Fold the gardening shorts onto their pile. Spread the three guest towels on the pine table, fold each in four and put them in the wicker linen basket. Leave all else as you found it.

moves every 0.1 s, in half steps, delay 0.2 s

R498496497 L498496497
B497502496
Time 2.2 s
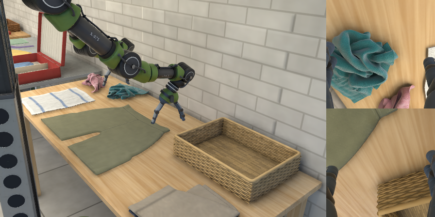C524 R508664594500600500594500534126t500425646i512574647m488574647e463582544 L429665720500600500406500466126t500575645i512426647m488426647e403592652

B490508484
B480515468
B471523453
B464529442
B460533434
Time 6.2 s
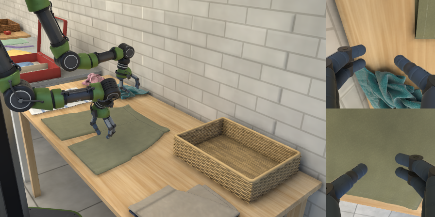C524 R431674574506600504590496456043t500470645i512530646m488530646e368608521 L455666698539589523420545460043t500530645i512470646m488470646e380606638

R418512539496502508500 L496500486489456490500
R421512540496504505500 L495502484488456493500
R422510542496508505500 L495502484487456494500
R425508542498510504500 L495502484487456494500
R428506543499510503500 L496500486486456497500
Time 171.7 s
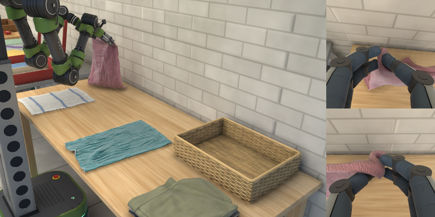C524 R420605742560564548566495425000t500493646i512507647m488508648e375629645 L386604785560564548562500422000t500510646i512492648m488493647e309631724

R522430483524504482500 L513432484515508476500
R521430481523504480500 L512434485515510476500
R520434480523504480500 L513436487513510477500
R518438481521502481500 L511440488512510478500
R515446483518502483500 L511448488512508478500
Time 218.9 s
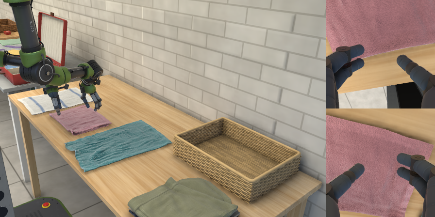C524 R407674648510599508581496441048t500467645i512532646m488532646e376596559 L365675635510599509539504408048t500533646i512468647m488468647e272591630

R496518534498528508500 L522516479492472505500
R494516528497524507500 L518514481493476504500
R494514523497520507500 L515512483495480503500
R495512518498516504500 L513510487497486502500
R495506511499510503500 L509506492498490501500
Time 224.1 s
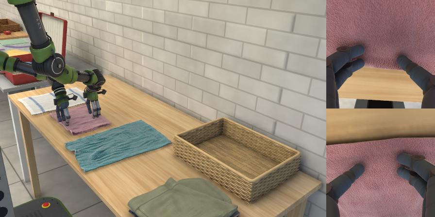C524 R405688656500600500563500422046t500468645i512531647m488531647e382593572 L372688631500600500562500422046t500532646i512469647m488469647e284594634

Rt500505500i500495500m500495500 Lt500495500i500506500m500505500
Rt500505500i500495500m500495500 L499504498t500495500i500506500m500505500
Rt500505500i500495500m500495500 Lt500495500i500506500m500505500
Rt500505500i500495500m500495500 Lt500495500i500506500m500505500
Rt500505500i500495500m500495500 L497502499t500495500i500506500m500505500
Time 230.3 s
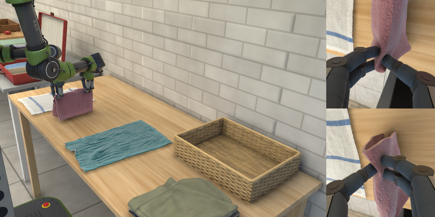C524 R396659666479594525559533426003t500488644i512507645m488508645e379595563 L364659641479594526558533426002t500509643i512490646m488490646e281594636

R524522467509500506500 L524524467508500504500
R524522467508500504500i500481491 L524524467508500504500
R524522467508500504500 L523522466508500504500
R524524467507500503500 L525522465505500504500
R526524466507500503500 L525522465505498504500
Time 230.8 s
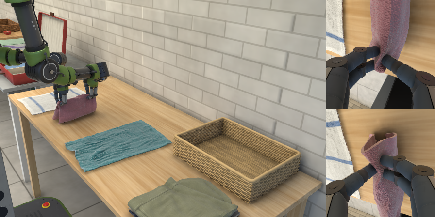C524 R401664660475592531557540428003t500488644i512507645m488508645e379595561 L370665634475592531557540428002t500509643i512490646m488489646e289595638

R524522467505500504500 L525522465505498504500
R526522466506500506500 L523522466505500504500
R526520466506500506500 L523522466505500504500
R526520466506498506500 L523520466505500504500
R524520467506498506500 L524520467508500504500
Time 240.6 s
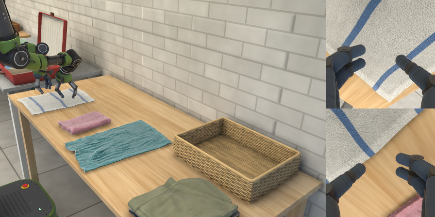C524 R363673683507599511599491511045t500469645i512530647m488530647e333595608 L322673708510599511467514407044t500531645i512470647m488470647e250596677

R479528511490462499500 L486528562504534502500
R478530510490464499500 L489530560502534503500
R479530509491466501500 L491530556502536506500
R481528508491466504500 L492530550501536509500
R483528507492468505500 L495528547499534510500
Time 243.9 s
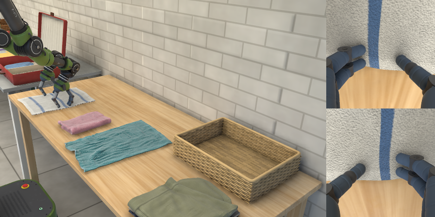C524 R355689688501600500579499562045t500469645i512531647m488530646e340588630 L319689733501600500421500439044t500532645i512470646m488470646e274593695

Rt500499501 Lm500498500
Li500499501
hold
Lm500498501
hold
Rt500504500i500496500m500496500 Lt500496500i500504500m500502500
Rt500505500i500495500 Lt500495500i500505500m500504500
Rt500506500m500495500 Lm500504500
R499502498t500506500i500495500m500495500 Lt500495500i500505500m500504500
Rt500506500i500495500 L498502497t500495500i500505500m500504500
Rt500506500i500495500m500496500 Lt500495500i500505500m500504500
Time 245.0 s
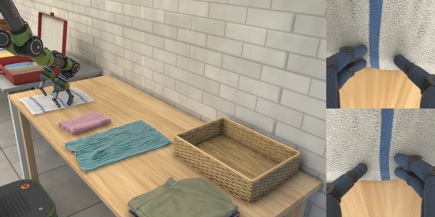C524 R355689688500600500579500561037t500473646i512527647m488527646e340588630 L320689734501600500421501439037t500528645i512473647m488473646e274593695

R499500496t500506500i500495500m500496500 Lt500495500i500505500m500504500
Rt500506500i500495500m500496500 L498500497t500495500i500505500m500504500
Rt500506500i500495500m500496500 Lt500495500i500505500m500504500
Rt500506500i500495500m500496500 Lt500495500i500505500
R499502498t500506500i500495500m500496500 L498502497t500495500i500505500m500504501
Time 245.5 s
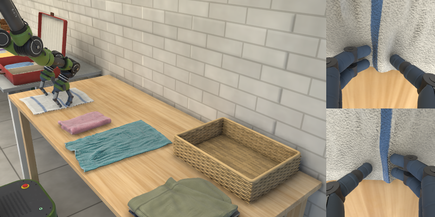C524 R355689688500600500579500562025t500480646i512522646m488522646e340588630 L320689734501600500421501439027t500522645i512478646m488477646e274593695

Rt500506500i500495500m500496500 Lt500495500
Rt500506500i500495500m500496500 Lt500495500i500504500m500504500
Rt500506500i500495500m500496500 Lt500495500i500504500m500505500
R499500498t500506500i500495500m500496500 Lt500495500i500504500m500505500
Rt500506500i500495500m500496500 Lt500495500i500505500m500504500
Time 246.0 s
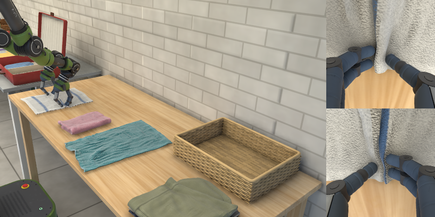C524 R355689688500600500579500562011t500488646i512515647m488517646e340588630 L320689733501600500421501439014t500514645i512484646m488482646e274593695

Rt500500499i500495500m500495500 L496500498t500497500m500505500
Rt500499500i500494500m500495500 Lt500500499i500505500m500505500
Ri500493499m500494499 L496502498t500500499i500505500m500505500
Ri500493499m500494500 Li500505500m500506500
Ri500498499m500494500 L496502498i500506500m500506500
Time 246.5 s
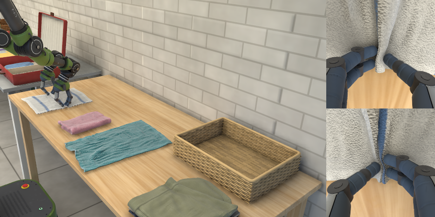C524 R355688688500600500579500561005t500490646i512511648m488513647e340588630 L320688733501600500421501439010t500513646i512487647m488486647e274593695

Rm500494499 Li500506500m500507500
Rt500501499m500493499 Lt500499500i500506500m500502499
Rt500507497i500494497m500494497 L495502496i500507499
Rt500517492i500486494m500486494 Lt500494498i500505498m500507498
R498500494t500525486i500479490m500480490 Lt500484493i500512494m500515494
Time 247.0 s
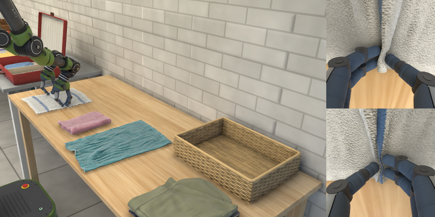C524 R355688688501600500579499561004t500489646i512511647m488510648e340588630 L320688734501600500421501439008t500515646i512492648m488488648e274593695

Rt500527484i500477489m500478489 Lt500475487i500519490m500522490
R499500496 Lt500473484i500521488m500524488
R499502496t500525485 Lt500475486i500520489
Lm500520490
Lt500476487
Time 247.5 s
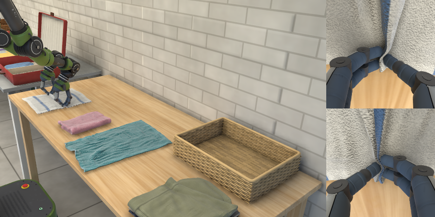C524 R355689688500600500579500561000t500492645i512508646m488508646e340588630 L320689733501600500421500439000t500511644i512494646m488493646e274593695

L496502498
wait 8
R499494496 L496496498504500495500
R499486496 L496488498510500489500
R499478496502500496500 L498478497513498487500
R501468494504500495500 L498468497513498484500
R503460493507500493500 L499460496513498484500
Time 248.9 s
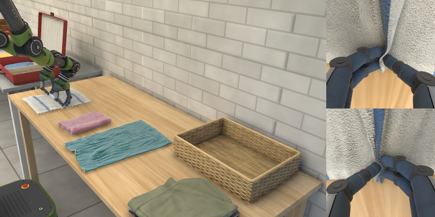C524 R355687688501600500579499561000t500492645i512508646m488508646e339589629 L320687733505600504421506439000t500511644i512494646m488494646e270594692

R504454495509500492500 L501454497513498484500
R507452496511500491500 L505450497513498484500
R509450496511500488500 L509448499513498484500
R515450497513500487500 L514448500513500484500
R519450500513500484500 L518450502512500485500
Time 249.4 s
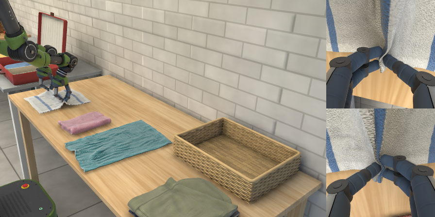C524 R356679688507600507579490561000t500492645i512508646m488508646e335592619 L321679733517598513424521439000t500511644i512494646m488494646e260596684

R525452502515500483500 L524452504511500488500
R530452506514500481500 L529452507511500488500
R536454507514500481500 L534454509511500488500
R538454511512500482500 L537454512510500489500
R538456511511498481500 L539454513510500489500
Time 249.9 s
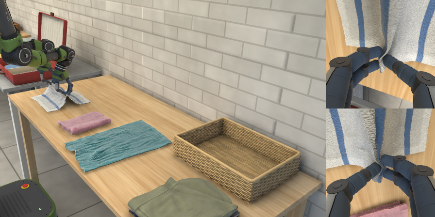C524 R362669689519597517577475559000t500492644i512508646m488508646e332594612 L326669734526594521426533441000t500511644i512494646m488493646e257596682

R538456511511498481500 L539454513510500489500
R537454509511498481500 L537454512510500489500
R537452509512498482500 L535450510510500489500
R535448510512500482500 L535446510510500486500
R537444509514500481500 L537442512510500486500
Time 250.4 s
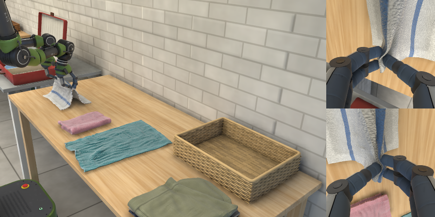C524 R371660692531592525572460557000t500493644i512508647m488508647e331595609 L335660737533591527429542443000t500511644i512494646m488493646e258596682

R538442511514500481500 L539440513512500485500
R538440511514502481500 L539438513512500485500
R537444512512502482500 L537442512513500484500
R533448510511502483500 L532448512513500484500
R526460507510502486500 L524458508512500485500
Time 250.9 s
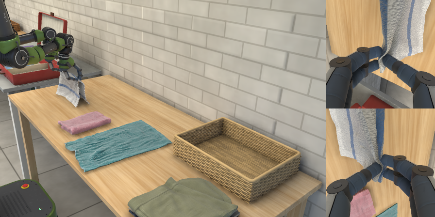C524 R379648695542584534566446552000t500493644i512509647m488508647e331595607 L343648740542584533434554447000t500510644i512494646m488493646e259596683

R517470503510502486500 L515468505511500488500
R501488494508500490500 L501486497
R486504485 L487504487506500494500
R471522474501498497500 L472520475
R462532468 L460530469502500499500
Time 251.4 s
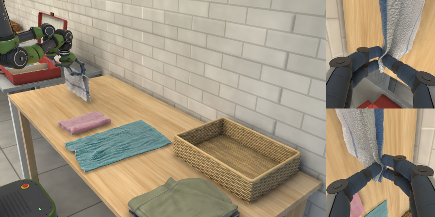C524 R382643696549578538562438548000t500493644i512509647m488508647e330595606 L346643741548579538438562451000t500510644i512494646m488493646e258596682

R457536464500498500500 L456534466
R458536465 L458534468
R461536466502498499500 L460534469502500499500
R462536468 L461532470
R462536468 L461532470
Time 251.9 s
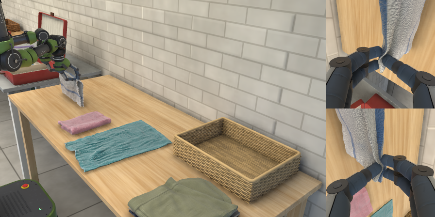C524 R374650689549578539561437549000t500493644i512509647m488508647e326596596 L338651734549578539439563451000t500510644i512494646m488493646e248596676

R462534468502500499500 L461532470502500499500
R462534468 L463534469
R462536468 L463534469502500499500
R462536468501502497500 L461534470502500499500
R463536469 L461534470
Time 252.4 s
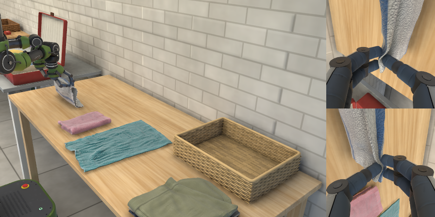C524 R367658683550577540560436548000t500493644i512509647m488508647e323596588 L331658728550577540440564452000t500510644i512494646m488493646e240595671

R462536468 L462532472503498498500
R462534468 L461532470
R462534468502500499500 L461532470503500498500
R462532468501500497500 L460532469
R461534466501500497500 L460532469503500498500
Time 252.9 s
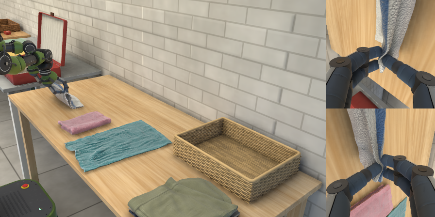C524 R359665678552576540559435547000t500493644i512509647m488508647e322595581 L323665722550576541441565453000t500510644i512494646m488493646e232593667

R461534466501500497500 L460532469
R461534466502500496500 L460532469503500498500
R461532466 L461530470502500496500
R461532466503500498500 L461530470502500496500
R463532465 L460530469
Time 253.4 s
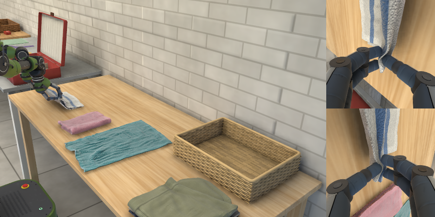C524 R351672671554574541557432546000t500493644i512509647m488509647e323594574 L316672716552574543442567454000t500510643i512494646m488493646e224590665

R461532466502500499500 L460530469503500498500
R462532468501500497500 L460530469
R464530466501498497500 L461528470502500496500
R466526470502498499500 L464524474
R471522474502498499500 L469520478501500497500
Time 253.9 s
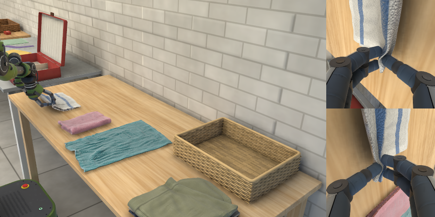C524 R344679665555572542556431545000t500493644i512509647m488509647e326593570 L308679710553572544443569455000t500510643i512494646m488493646e217587665

R475520476502500499500 L472518480501500497500
R480518480502500499500 L477516484
R483514482 L483512485501502497500
L489506490
R495504492
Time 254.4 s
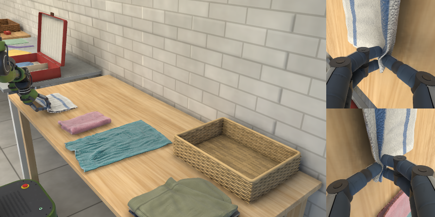C524 R339683661556571543555429544000t500493644i512509647m488509647e329592568 L303683706555571544445570455000t500510643i512494646m488493646e213585665

hold
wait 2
R497498495 L496498498
R493498493t500517490i500484492m500485492 L492496496t500483491i500514492m500514492
R491498489t500500498i500500497m500500497 L488496493t500499498i500499498m500499498
R490498488t500485502i500513500m500513500 L487496492t500512502i500485500m500486500
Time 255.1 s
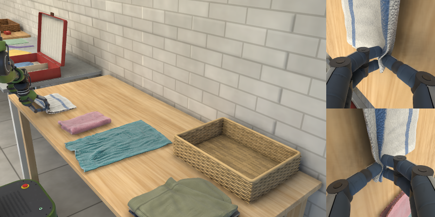C524 R338683660556571544555429544000t500493644i512509647m488509647e330592568 L302684705555571544445571456000t500510643i512494646m488493646e212585665

R490496488t500481502i500515500m500515500 L489496490t500516502i500483500m500483500
R489496490t500481502i500515501m500515501 L489496490t500516503i500483501m500483501
R489496490t500491500i500507500m500507500 L490496492t500508501i500491500m500492500
R489494490t500498500 L489494490t500502500i500497500m500498500
R484490487498498504500 L484490487498500504500t500499500i500501500m500501500
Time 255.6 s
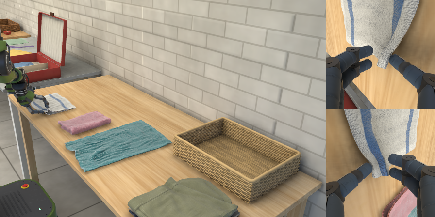C524 R336683658556571543555429544032t500474645i512524647m488523647e332592567 L299683703555571544445571456032t500525646i512476646m488476646e209583667

R479484483497498507500 L479484483496500508500
R475480480494500509500t500501500 L475480480494500509500
R475480480494500509500 L475478480494500509500
R481484486494500506500 L482484483494500506500
hold
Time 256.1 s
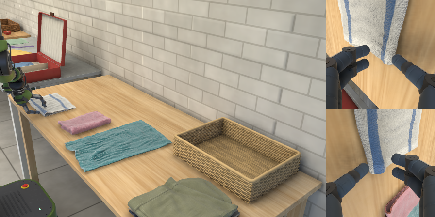C524 R332681655553574542558432546033t500474645i512524646m488524646e334591564 L295681700552574542442567454032t500525646i512476646m488476646e205581668

hold
hold
hold
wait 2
L501498502
hold
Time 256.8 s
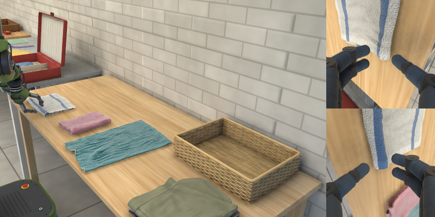C524 R330679654551576541559434547032t500475645i512524646m488524646e334591564 L294680699551576541441565453032t500525646i512476646m488476646e204581669

hold
hold
R506494506499504503500t500495500i500505500m500505500 L502494499497496499500t500504500i500496500m500496500
R512488511501508504500t500492500i500508500m500508500 L503490501496492501500t500508500i500492500m500492500
R518482517501512509500 L506484501491488501500
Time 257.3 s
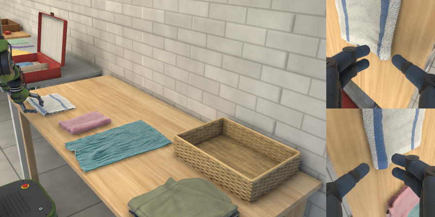C524 R330679654551576541559435547033t500475645i512524646m488524646e334591564 L294680699551576541441565453032t500525646i512476646m488476646e204581668

R523478521500516512500 L507478500489486502500
R528474525503518515500 L510476501485482503500
R531470530502522518500 L510472501482480502500
R534468533503524519500 L513470501481476500500
R536466536503526519500 L513470498479476502500
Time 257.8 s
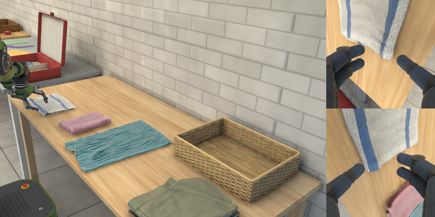C524 R335675658549580535570440539048t500467645i512532646m488532646e328591564 L295676699545580539446560441048t500533646i512468646m488468646e206581664

R537468538506528520500 L515472497478474500500
R535472539505528523500 L515476497477472501500
R532480539506530524500 L514482496477470501500
R530486538505530526500 L516488495475468502500
R526492536504530524500 L519492492476468499500
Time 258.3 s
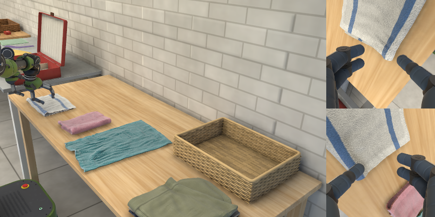C524 R342670666541586529585452522048t500467645i512532646m488532646e321593571 L298671698537586534459549423048t500533646i512468646m488468646e211583660

R521496536504530524500 L519496492476468499500
R518498538504532524500 L519498490477468501500
R516500540502532525500 L520500487477468501500
R513500542502534525500 L522500483478468500500
R510500544501534523500 L525502484478466500500
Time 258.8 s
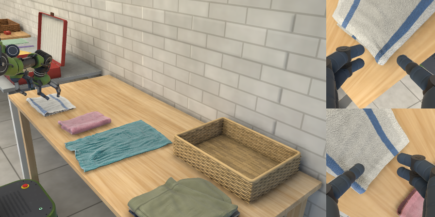C524 R346669674531592523595468500048t500467645i512532646m488532646e321595580 L302670696529592527480533408048t500533646i512468646m488468646e216586659

R508502545502534521500 L524502482479466502500
R505504544499534520500 L524504482481466503500
R504506546499536520500 L525504479482466502500
R502506547499536520500 L526506478482466502500
R499506546498536518500 L526506478483464504500
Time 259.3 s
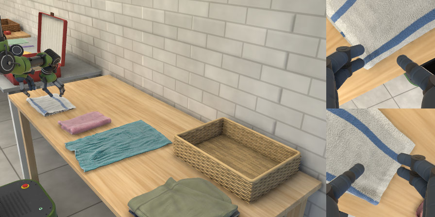C524 R348670682522596517596482478048t500467645i512532646m488532646e323596589 L306671693523595520501521402048t500533646i512468646m488468646e219588662

R498508544497536517500 L526508478483464504500
R497508543497536517500 L523510477484464505500
R496512541495536515500 L523510477484464505500
R495512539495536515500 L522510479484466505500
R494514538494534513500 L520512480486466507500
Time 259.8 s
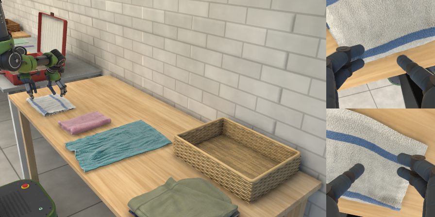C524 R348673693512599509587494451048t500467645i512532646m488532646e327596600 L312674688515598513529508405048t500533646i512468646m488468646e223590667

R494514535496532512500 L518514481486468507500
R493516529496530512500 L517514482487470506500
R493518526495526511500 L515516483488472508500
R494524520497524509500 L512520485490474507500
R495532518497522507500 L510530489491478508500
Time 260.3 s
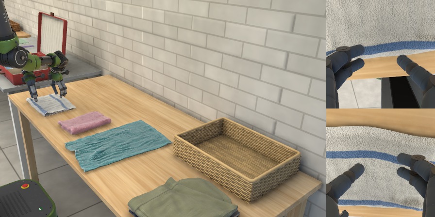C524 R346677700504600503574499432048t500467645i512532646m488532646e330595609 L316677684507600506550501413048t500533646i512468646m488468646e226591670

R496542512496520505500 L506540491493482507500
R495542511498516504500 L504542492494486509500
R496540505498512501500 L506538494494488506500
R497524502500508500500 L502524496
R497512499
